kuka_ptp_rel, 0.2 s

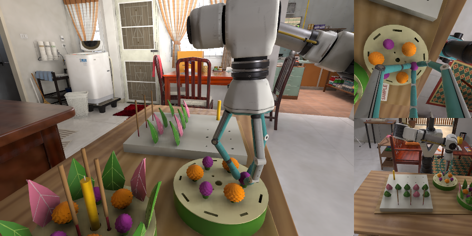R joints 123 12 -102 100 -67 78 97, 427 111 859, -8 3 -100, -97 23 8, 15, tips 0 -12 197, 17 9 199, -9 7 198. Torso joints 188. Camera 490 442 1105, 22 -91 -35, -97 -23 0

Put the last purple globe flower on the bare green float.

PTP_REL {A1 0.10, A2 0.00, A3 0.09, A4 -0.01, A5 0.11, A6 0.10, A7 0.01}
GRIP(17.3)
SET_thumb({thumb_x -1.0, thumb_y -18.5, thumb_z 6.5})
SET_index({index_x 33.0, index_y 16.9, index_z 15.6})
SET_middle({middle_x -25.6, middle_y 13.5, middle_z 13.5})
